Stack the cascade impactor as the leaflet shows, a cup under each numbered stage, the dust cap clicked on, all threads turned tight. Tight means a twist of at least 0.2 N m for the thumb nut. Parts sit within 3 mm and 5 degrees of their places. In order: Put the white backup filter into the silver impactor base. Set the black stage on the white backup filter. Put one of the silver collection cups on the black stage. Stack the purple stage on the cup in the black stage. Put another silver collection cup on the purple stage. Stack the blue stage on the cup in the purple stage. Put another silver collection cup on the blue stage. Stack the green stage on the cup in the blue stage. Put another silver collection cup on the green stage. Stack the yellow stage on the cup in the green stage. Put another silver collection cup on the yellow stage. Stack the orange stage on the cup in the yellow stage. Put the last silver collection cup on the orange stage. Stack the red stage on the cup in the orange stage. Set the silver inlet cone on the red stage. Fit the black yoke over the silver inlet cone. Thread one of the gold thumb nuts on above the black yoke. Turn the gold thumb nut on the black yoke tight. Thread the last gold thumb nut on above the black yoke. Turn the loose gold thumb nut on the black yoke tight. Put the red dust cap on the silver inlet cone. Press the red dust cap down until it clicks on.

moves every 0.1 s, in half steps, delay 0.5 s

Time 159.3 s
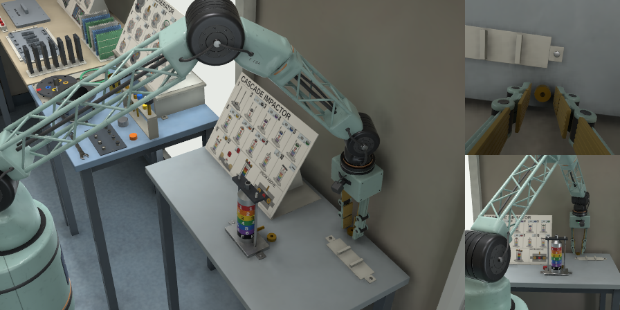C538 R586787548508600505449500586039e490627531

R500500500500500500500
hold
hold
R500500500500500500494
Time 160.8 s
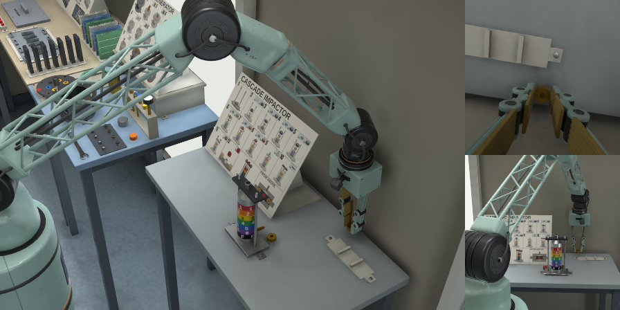C538 R584781547509599506442501581025e485620530

R465466490501460502500
R465466490501460502500
R466468492501462502500
R467468494499462504500
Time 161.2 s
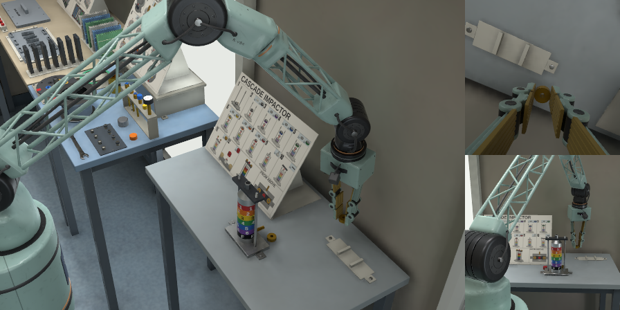C538 R576771546508599508421501562025e479611528

R467470494499460503500
R468472493499460503500
R468470493501460502500
R468472493501460502500
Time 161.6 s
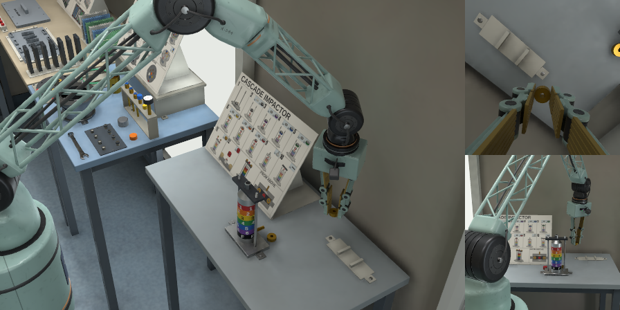C538 R570765544506599510408501540025e475606526

R468472493501460502500
R468472493499460503500
R468474493499462503500
R467472494499462503500
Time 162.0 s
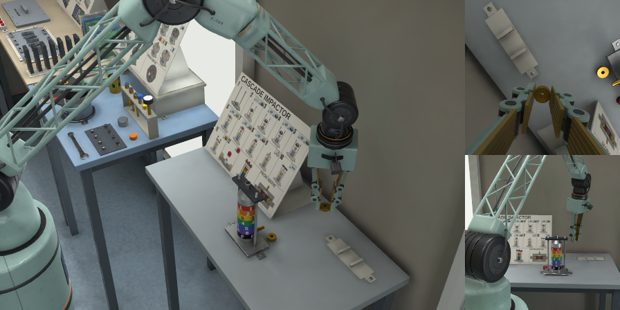C538 R563759543502599510401501512025e470600525

R467470494501460502500
R468472498501460502500
R468472498499460503500
R468472498499460503500
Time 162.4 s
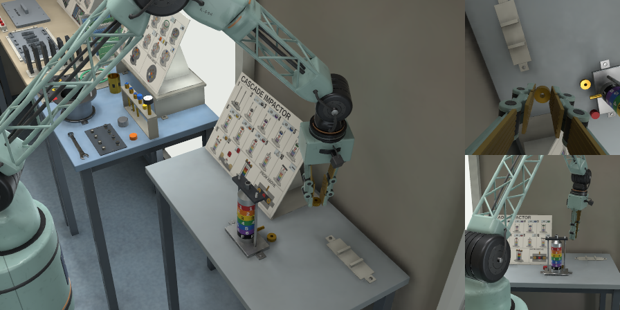C538 R556753541499599510402501482025e465596524

R468472498501462502500
R465472494501462502500
R462472493501460502500
R462474491499460503500
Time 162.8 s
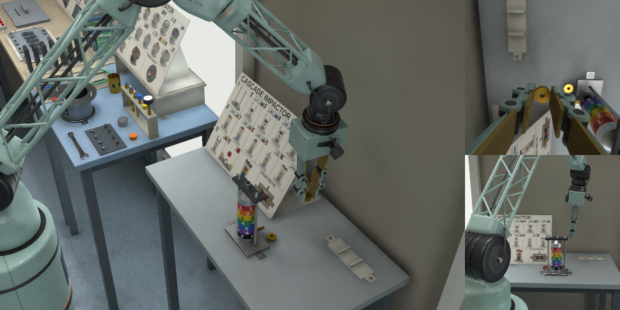C538 R549747540496599510411501454025e459591523

R461474489499460503500
R457478488499460503500
R454478487499460503500
R450478486499462503500
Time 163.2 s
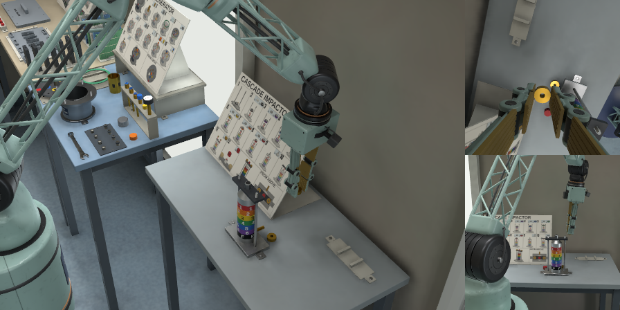C538 R541740539493599508430501428025e452585523

R449480485501462502500
R447484483501464502500
R448492483499468503500
R458502486499476503500
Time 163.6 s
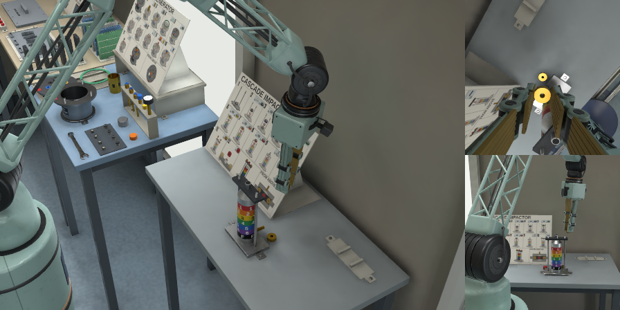C538 R534736537492600505451501413025e447581523

R472510492499484503500
R486510496499492503500
hold
hold
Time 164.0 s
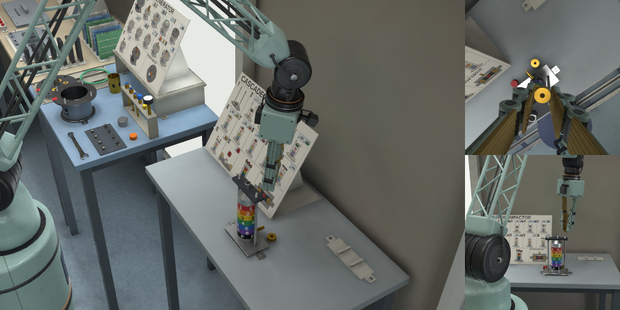C538 R523732534491600503478501403025e438575522

hold
R500508500
R500514500
R502516499
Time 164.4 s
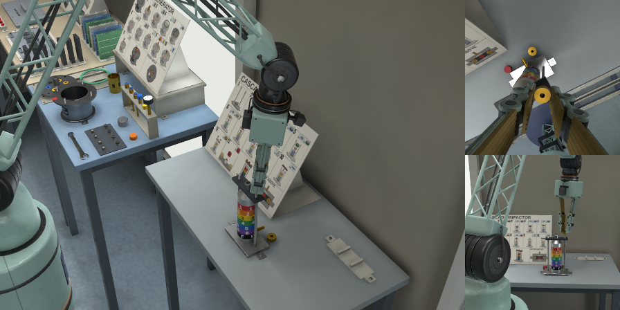C538 R516733532490600501491500400025e434573522

R500510500
R500510500
R500508500
R500506500
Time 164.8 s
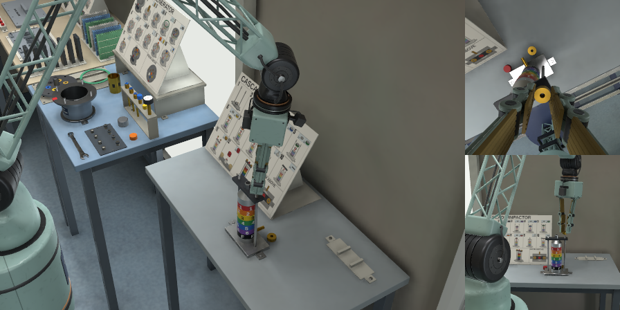C538 R516733532490599501491500400025e435573522

hold
hold
R500502500500516500490
R500502500500536500500
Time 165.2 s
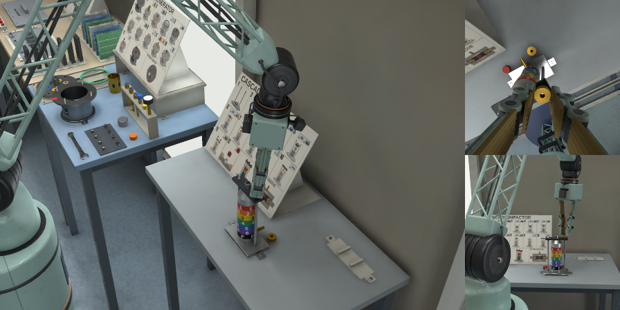C538 R516737532490599501491500400026e437574522

R499502498500564500500
R499502498500582500500
R499502498500592500500
R497502499500594500500
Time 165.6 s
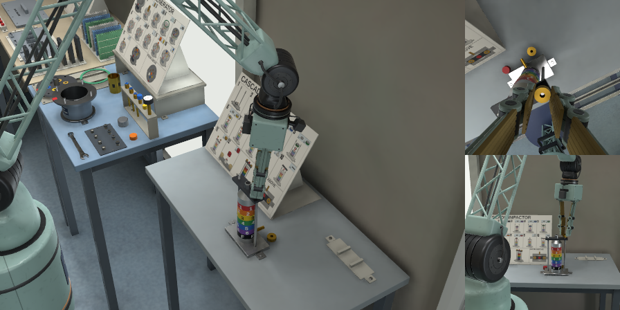C538 R516737532490599501490500401025e437574522

R497502499498592501500
R497502499498590501500
R497502499501588502500
R497502499501584502500
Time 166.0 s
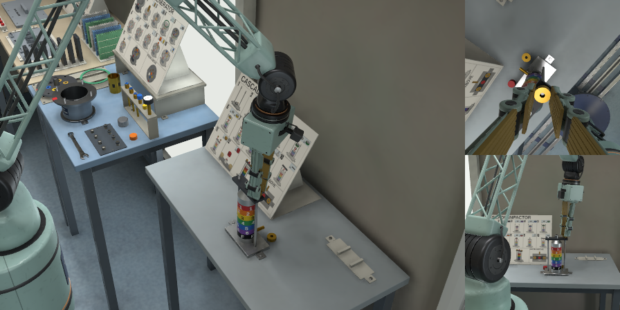C538 R516737532492599506444500417025e436574520

R498502501501582502500
R498502501499582503500
R498502501501578502500
R498502501501576502500
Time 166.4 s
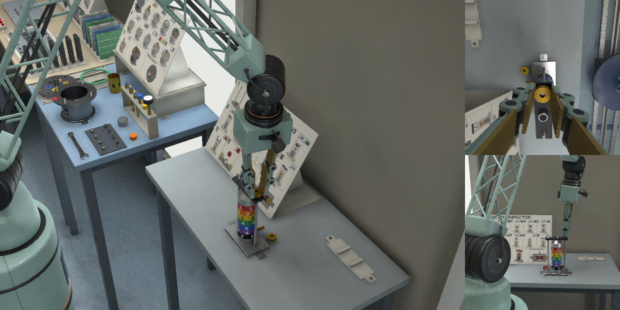C538 R516737531498599510404501471025e433572518

R498502501501574502500
R498502501501570502500
R498502501503570501500
R498502501503568501500
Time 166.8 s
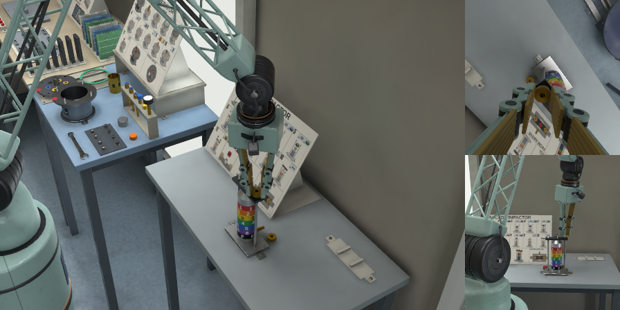C538 R515737531504599510405501531025e429570518

R499502503501568502500
R499502503501568502500
R499502503503568501500
R498502501504566501500
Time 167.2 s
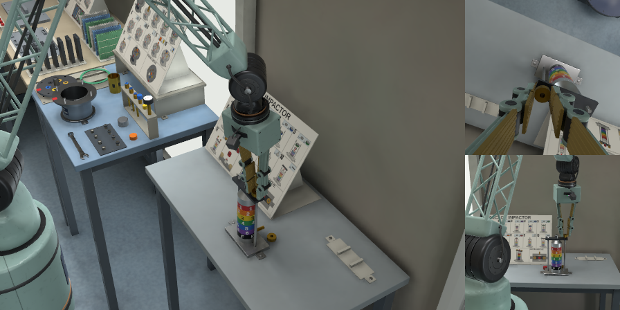C538 R515737532509599506434501575025e426568519

R498502501503566501500
R499502503503568501500
R499502503502568499500
R499502503502570499500
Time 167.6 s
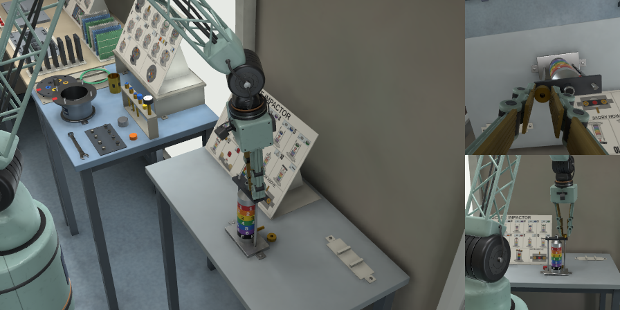C538 R515737532511599501478502598025e425568521

R501502502502570499500
R501502502504570501500
R501502502504572499500
R501502502502574499500
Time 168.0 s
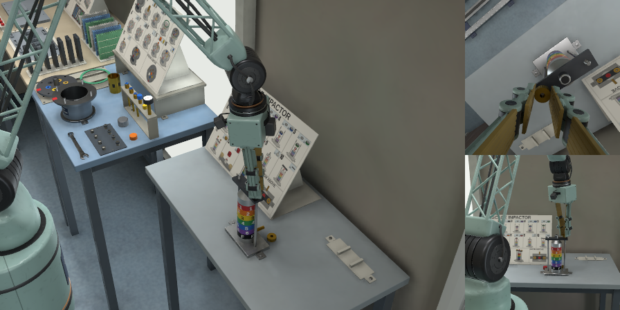C538 R515737532510599495533501594025e425568524

R501502502501578497500
R501502502502580499500
R501502502502582499500
R500502500501586497500
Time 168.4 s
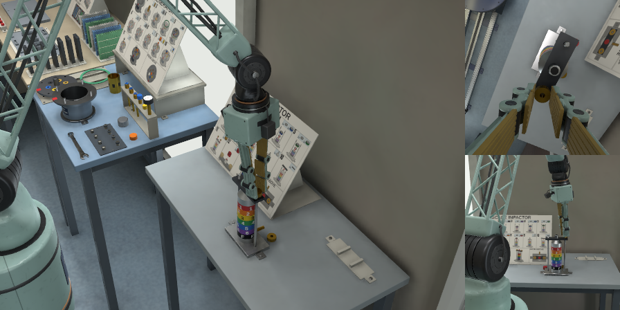C538 R515737533507599492571501570025e427569525

R502502499501586497500
R502502499499590498500
R502502499499592498500
R502502499499594498500
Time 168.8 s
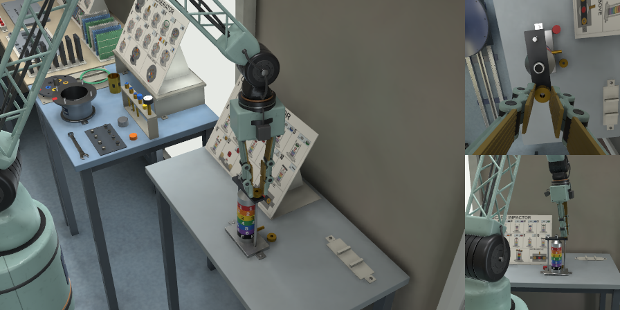C538 R516737533501599489598501520025e430571527

R502502499499594498500
R500502500499588498500
R500502500499568498500
R500502500499544498510
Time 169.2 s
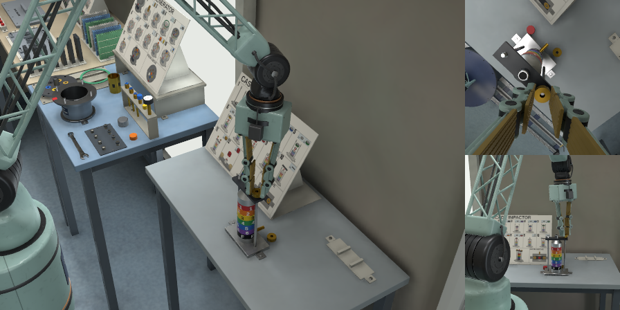C538 R516737533495599490590500457025e434573527

R500500500497522499507
hold
hold
hold
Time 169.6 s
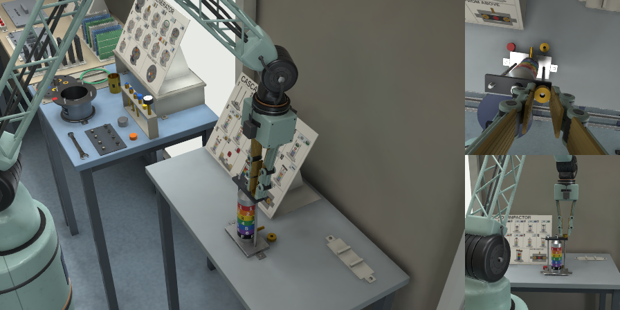C538 R516737532490599496541501409025e437575524

hold
hold
R498500501503500495500
R497500499505500490500
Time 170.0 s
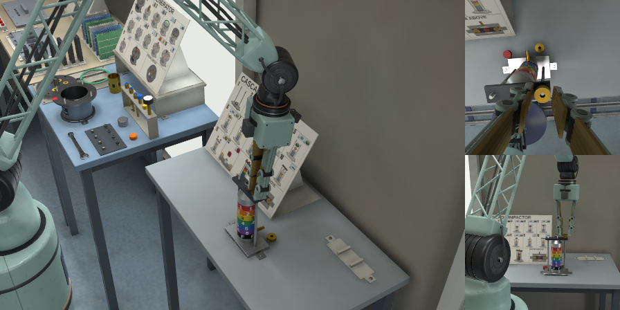C538 R516737532490599496532500405032e437575524

R495498497506500486500
R497500499504496486500
R497502499504484492500
R500500500501466497500
R502498499500444500500
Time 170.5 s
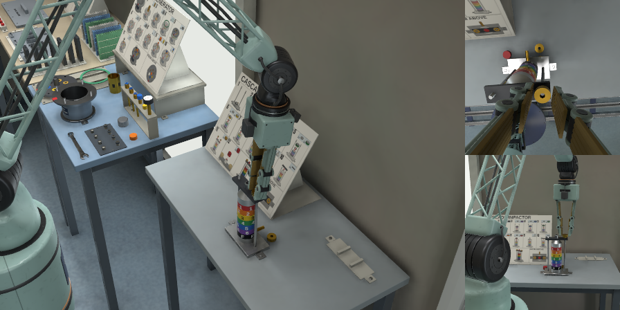C538 R516737532491600497532500405032e436574524

R501498502500426500500
R500500500500418500500
R500502500500418500500
R500500500500416500500
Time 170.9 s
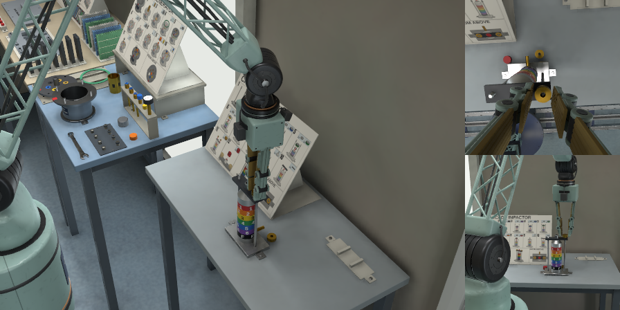C538 R515737532500600500537500407032e431571522

R500500500500416500500
R500500500500418500500
R500500500500418500500
R500500500500416500500
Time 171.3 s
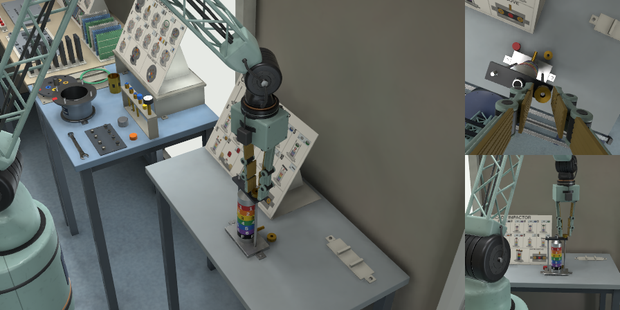C538 R516737532500600500581500441032e431571522

R500500500500418500500
R500500500500418500500
R500500500501418502500
R500500500500416500500
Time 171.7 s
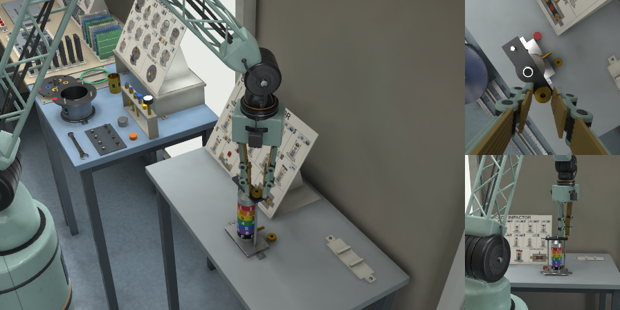C538 R516737532500600500600500499032e431571522

R502502499500416500500
R499500498500416500500
R500498500500418500500
R500500500500418500500
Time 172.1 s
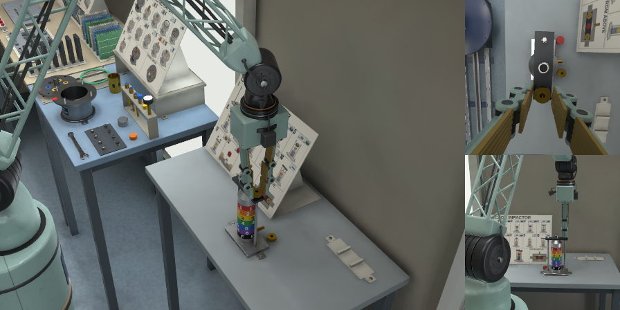C538 R516737532500600500587500550032e431571522

R500500500500418500500
R500500500500418500500
R500500500500416500500
R500500500500416500500
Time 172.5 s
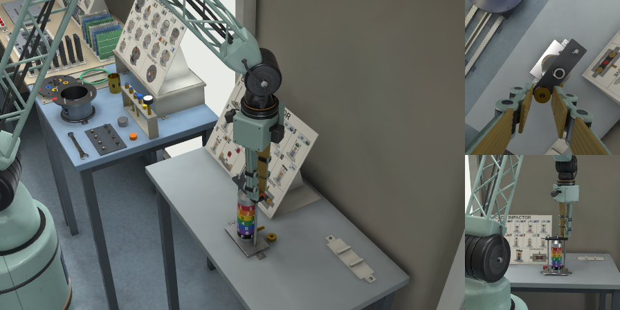C538 R516737532500600500535500594032e431571522

R500500500500418500500
R500500500500418500500
R500500500500418500500
R500500500500416500500
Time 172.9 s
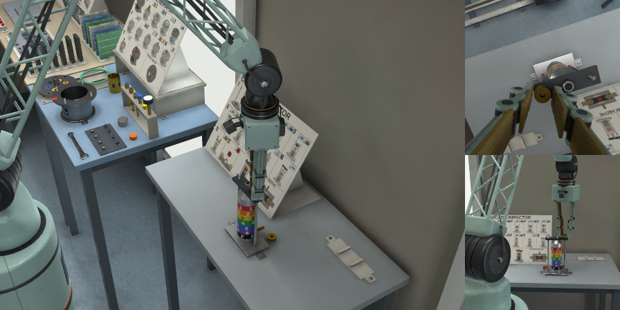C538 R516737532500600500483500599032e431571522

R500500500500416500500
R500500500500418500500
R500500500500418500500
R500500500500418500500
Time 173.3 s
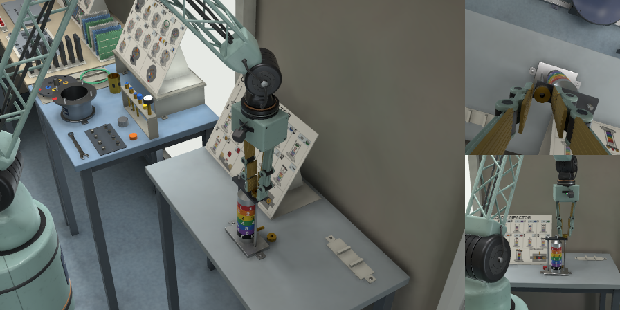C538 R516737532500600500429500571032e431571522

R500500500500418500500
R500502500500416500500
R498500501500418500500
R500498500500418500500
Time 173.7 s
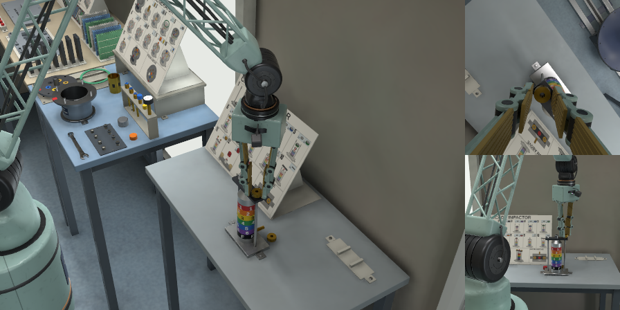C538 R516737532500600500401500517032e431571522

R500500500500416500500
R500500500500416500500
R500500500500418500500
R500500500500430500500
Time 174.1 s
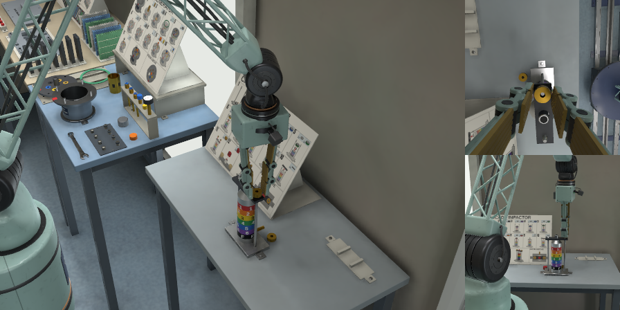C538 R516737532500600500409500458032e431571522

R500500500500444500483
R500500500500466500500
R500500500500486500500
hold
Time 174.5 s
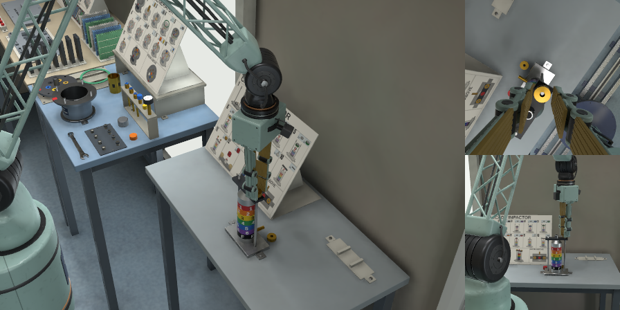C538 R516737532500600500457500410032e431571522

hold
hold
R500500500500518500500
R500500500500536500500
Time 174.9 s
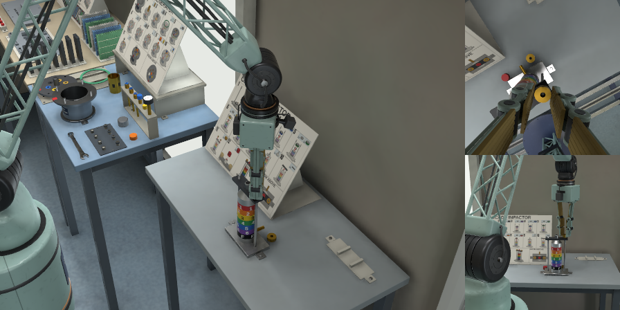C538 R515737532500600499490500401026e431571522

R500500500502558499500
R500500500502574499500
R500500500500582500500
R500500500500584500500
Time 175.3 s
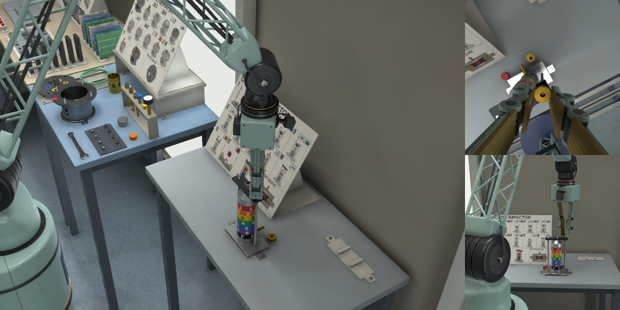C538 R515737532500600500490500401025e431571522

R500500500500584500500
R500500500500582500500
R500500500500582500500
R499500498500584500500
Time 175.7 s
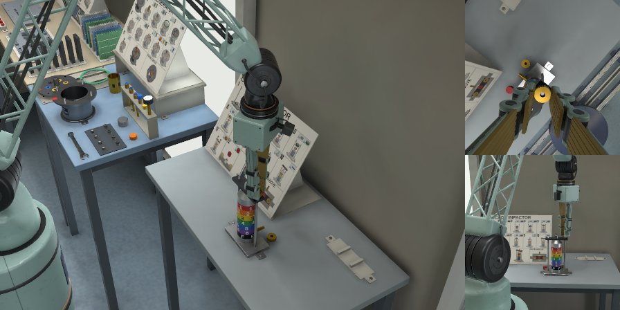C538 R516737532500600500441500419025e431571522

R500500500500582500500
R499500498500582500500
R500500500500582500500
R499500498500582500500
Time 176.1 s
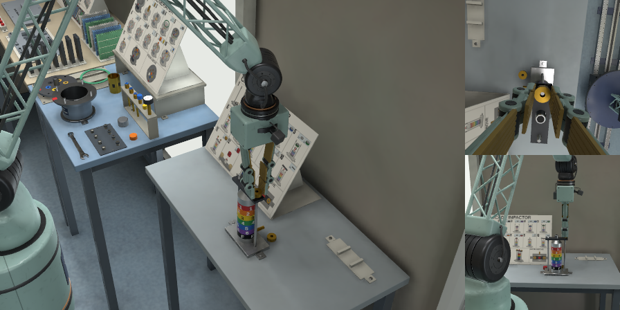C538 R516737532500600500405500468025e431571522

R499500498500584500500
R497500499500584500500
R498500501500582500500
R498500501500582500500
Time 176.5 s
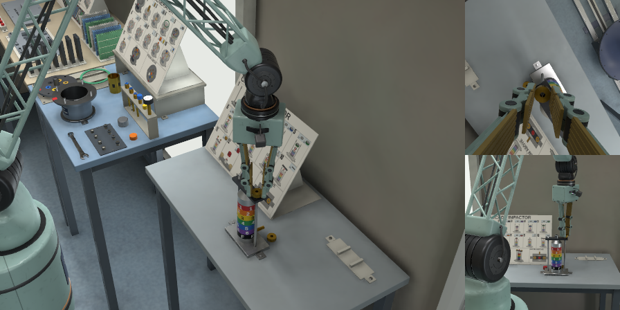C538 R516737532500600500404500528025e431571522

R497500499500582500500
R497500499500582500500
R498500501499584503500
R498500501499582503500
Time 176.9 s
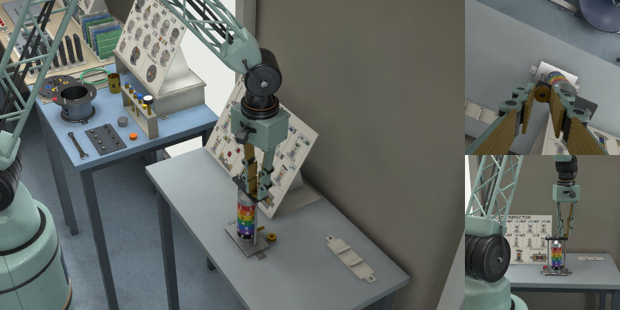C538 R516737532500600500432500573025e431571522

R498500501500582500500
R498500501499582498500
R498500501500584500500
R498500501501584502500
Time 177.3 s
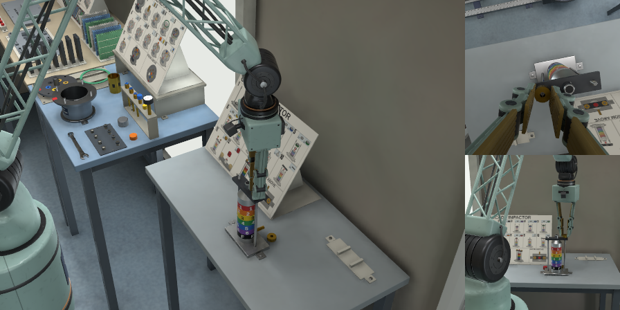C538 R516737532500600500494500600025e431571522

R498500501503582501500
R498500501500582500500
R498500501500584500500
R498500501500582500500
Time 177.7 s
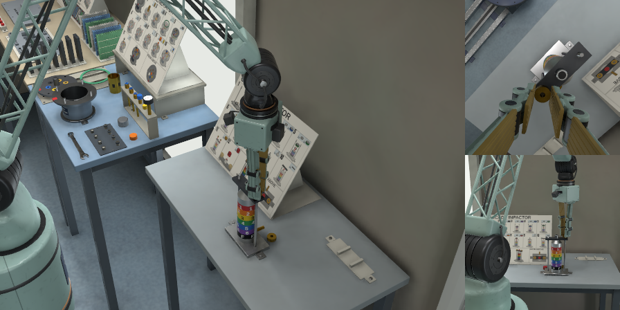C538 R516737532501600499552500585025e431571522

R498500501502582499500
R498500501502582499500
R498500501500582500500
R500500500500584500500
